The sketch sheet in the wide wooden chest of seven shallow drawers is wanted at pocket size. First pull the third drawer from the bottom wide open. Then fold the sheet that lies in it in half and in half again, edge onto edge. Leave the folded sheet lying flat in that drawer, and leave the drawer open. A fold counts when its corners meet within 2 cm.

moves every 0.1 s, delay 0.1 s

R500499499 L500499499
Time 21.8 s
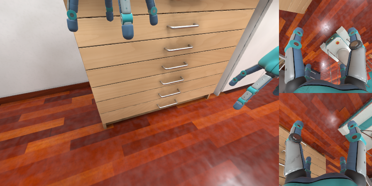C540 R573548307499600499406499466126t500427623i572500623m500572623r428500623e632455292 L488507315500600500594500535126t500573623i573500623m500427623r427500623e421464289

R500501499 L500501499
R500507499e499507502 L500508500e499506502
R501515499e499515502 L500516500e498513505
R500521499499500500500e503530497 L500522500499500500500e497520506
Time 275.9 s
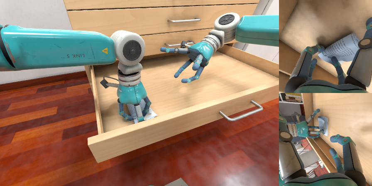C540 R533555341429558461571558459114t500398602i524500623m500525623r399500604e613511304 L494577315506599490460512591126t500598606i513500623m500457623r468500623e430510283

hold
L500499500
L500500500499500501500
hold
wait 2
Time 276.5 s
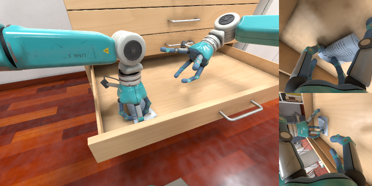C540 R533555341429558461571558459114t500398602i524500623m500525623r399500604e613511304 L494577315505599489460512591126t500598606i513500623m500457623r469500623e431510284

Lr507500501
hold
Lr507500501
Lr508500499
Lr507500499
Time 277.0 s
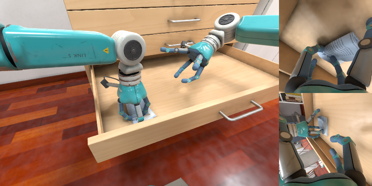C540 R533555341429558461571558459114t500398602i524500623m500525623r399500604e613511304 L494577315505599489460512591126t500598606i514500623m500457623r474500624e431510284

hold
hold
hold
hold
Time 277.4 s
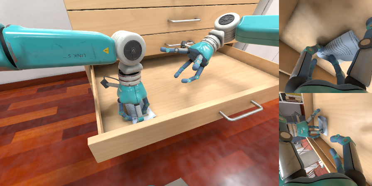C540 R533555341429558461571558459114t500398602i524500623m500525623r399500604e613511304 L494577315505599489460512591126t500598606i514500623m500457623r478500623e431510284

Lr506500501
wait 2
Lr508500499
Lr509500499
Lr509500498
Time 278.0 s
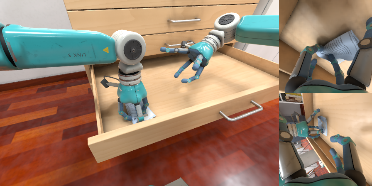C540 R533555341429559461571558459114t500398602i524500623m500525623r399500604e613511304 L494577315505599489460512591126t500598606i515500624m500457623r481500625e431510284

hold
Lr507500498
hold
hold
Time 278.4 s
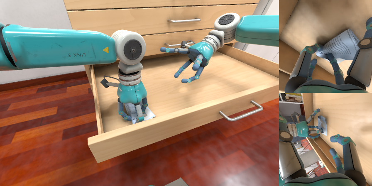C540 R533555341429558461571558459114t500398602i524500623m500525623r399500604e613511304 L494577315505599489460512591126t500598606i517500624m500457623r484500625e431510284

hold
L499500499
hold
L500499499
hold
hold
Lr502500498
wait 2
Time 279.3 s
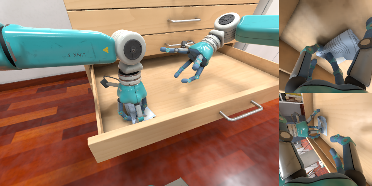C540 R533555341429558461571558459114t500398602i524500623m500525623r399500604e613511304 L494577315505599489460512591126t500598606i516500624m500457623r487500624e431510284

L500499500
Lr501500500
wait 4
Li497500499r504500500
hold
hold
hold
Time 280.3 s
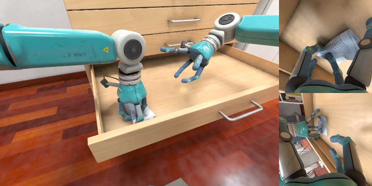C540 R533555341429559461571558459114t500398602i524500623m500525623r399500604e613511304 L494577315505599489460512591126t500598606i515500624m500457623r489500624e431510284

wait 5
Li494500500r504500499
hold
Li493500499
Li492500498
hold
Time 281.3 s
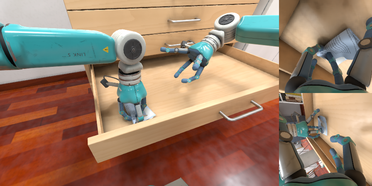C540 R533555341429558461571558459114t500398602i524500623m500525623r399500604e613511304 L494577315505599489460512591126t500598606i514500626m500457623r489500625e431510284

hold
Lr504500498
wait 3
L500498500
L500496500
hold
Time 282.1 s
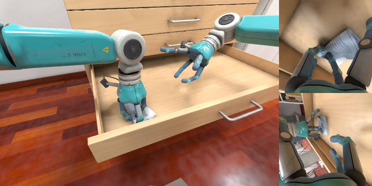C540 R533555341429558461571558459114t500398602i524500623m500525623r399500604e613511304 L494576315505599489460512591126t500598606i511500625m500457623r490500624e430509284

Li496500498
hold
hold
Li506500500r494500500
hold
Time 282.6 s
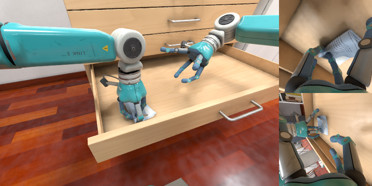C540 R533555341429558461571558459114t500398602i524500623m500525623r399500604e613511304 L494576315505599489460512591126t500598606i510500624m500457623r490500624e430509284

Li506500500r494500500
Li506500500r494500500
Li506500499r494500499
Lr494500499
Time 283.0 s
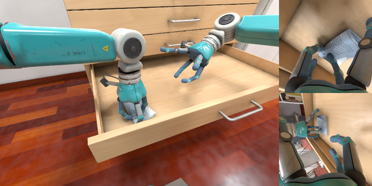C540 R533555341429558461571558459114t500398602i524500623m500525623r399500604e613511304 L494576315505599489460512591126t500598606i516500624m500457623r484500624e430509284

Lr494500499
Li501500500r492500500
hold
hold
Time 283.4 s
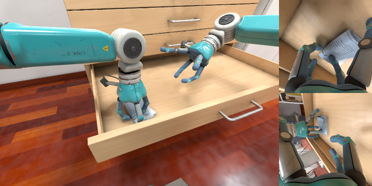C540 R533555341429558461571558459114t500398602i524500623m500525623r399500604e613511304 L494576315505599489460512591126t500598606i520500623m500457623r477500623e430509284

hold
hold
L500494499
L500489499
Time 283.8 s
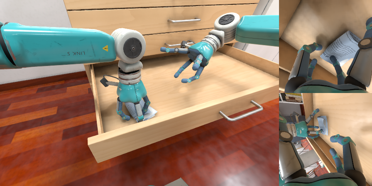C540 R533555341429558461571558459114t500398602i524500623m500525623r399500604e613511304 L494575315505599489460512591126t500598606i520500623m500457623r474500623e430509284

L500486500
L500486501
L500486504500500498500
L498486508499499495500
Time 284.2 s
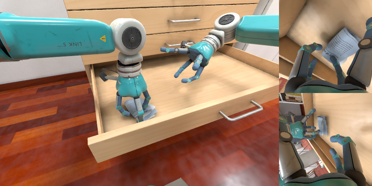C540 R533555341429558461571558459114t500398602i524500623m500525623r399500604e613511304 L494570316506599489460513591126t500598606i520500623m500457623r474500623e429507285

L497485513498497493500
L496486517497496492500
L495490519496496492500
L495495520496495492500
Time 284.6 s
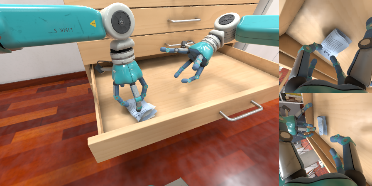C540 R533555341429558461571558459114t500398602i524500623m500525623r399500604e613511304 L492565322518597485458521588126t500598606i520500623m500457623r474500623e426505286

L496497520496495492500
L496498520496495492500
L496498521496495492500
L495498520495495492500
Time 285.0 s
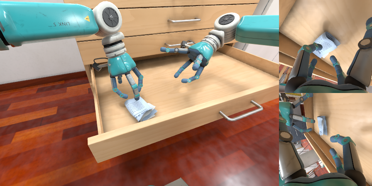C540 R533555341429558461571558459114t500398602i524500623m500525623r399500604e613511304 L491564330530594481455531583126t500598606i520500623m500457623r474500623e427505286

L496498517496496493500
L497499513498497495500
L499498506499498497500
hold
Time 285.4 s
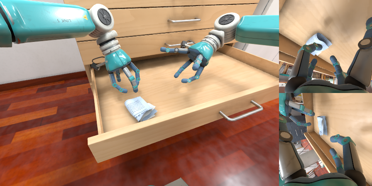C540 R533555341429558461571558459114t500398602i524500623m500525623r399500604e613511304 L490564337540589478454540579126t500598606i520500623m500457623r474500623e431503288

L500499500
hold
hold
Lt500496504i507500499m500508500r490500500
Lt500484513i510500501m500509501r486500502
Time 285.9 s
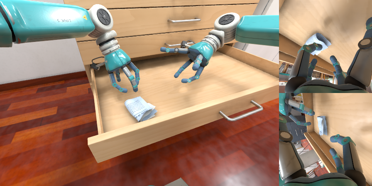C540 R533555341429558461571558459114t500398602i524500623m500525623r399500604e613511304 L490564337540589478454540579126t500598606i520500623m500457623r474500623e432503288

Lt500477515i514500503m500509501r486500502
Lt500478513i514500503m500509501r486500501
Lt500474510i514500502m500509500r485500500
Lt500473507i515500501m500510499r485500500
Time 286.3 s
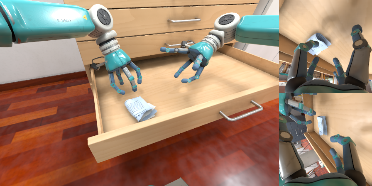C540 R533555341429558461571558459114t500398602i524500623m500525623r399500604e613511304 L490564337540589478453540579094t500575622i534500626m500468624r457500625e432503288

Lt500473505i515500500m500509499r485500499
Lt500473501i515500499r485500498
Lt500473498i515500498r485500497
Lt500478496i515500498r486500496
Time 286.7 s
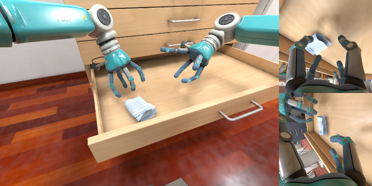C540 R533555341429558461571558459114t500398602i524500623m500525623r399500604e613511304 L490564337540589478453540579050t500541628i551500626m500477624r439500624e432503288

Lt500485496i515500497r486500495
Li515500496r486500494
Lt500508499i514500495m500502500r486500494
Lt500517501i514500494r488500494
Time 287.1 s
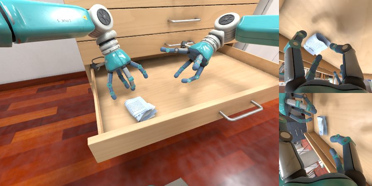C540 R533555341429558461571558459114t500398602i524500623m500525623r399500604e613511304 L490564337540589478453540579031t500522624i569500623m500478623r423500618e432503288

Lt500523503i514500493r490500495
Lt500523501i514500493r492500495
Lt500523499i513500492r493500496
Lt500523496i510500493r494500496
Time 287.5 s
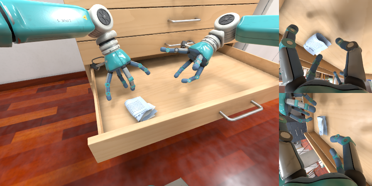C540 R533555341429558461571558459114t500398602i524500623m500525623r399500604e613511304 L490564337540589478453540579055t500548626i585500615m500480623r411500612e432503288

Lt500523494i508500494
Lt500522492r496500497
Lt500517493i504500497r496500497
Lt500512495i504500497
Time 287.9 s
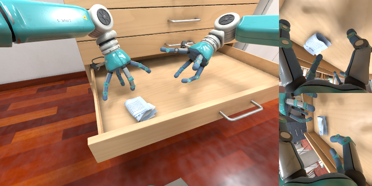C540 R533555341429558461571558459114t500398602i524500623m500525623r399500604e613511304 L490564337540589478453540579083t500576619i593500610m500480623r406500609e432503288

Lt500508496r497500497
Lt500507497i503500497
Lt500507496
Lt500506497
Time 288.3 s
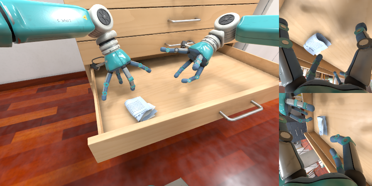C540 R533555341429558461571558459114t500398602i524500623m500525623r399500604e613511304 L490564337540589478453540579095t500588614i595500609m500480623r406500609e432503288

L503499496502500503500t500507496r496500497
L506499492505500505500t500506496i504500497
L508499488508500507500t500507494
L509499485509500509500t500504496
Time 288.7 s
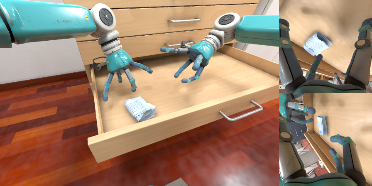C540 R533555341429558461571558459114t500398602i524500623m500525623r399500604e613511304 L491564335535592483451534581103t500596609i595500608m500480623r403500607e428504287

L511499484509499510500t500502498
L511500485509499509500
L511500485510500509500
L511499485510500510500
